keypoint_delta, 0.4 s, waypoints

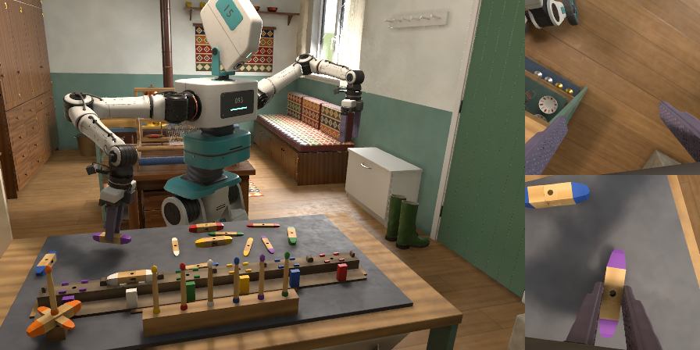R -438 559 1092, -22 98 3, 14 0 99, 26. L 396 371 1726, 0 100 0, 58 0 81, 128. Base. Camera 630, 1 31 95, 100 -3 0

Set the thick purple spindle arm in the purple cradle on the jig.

R518466358510501510490500459 L500500500 B500500500
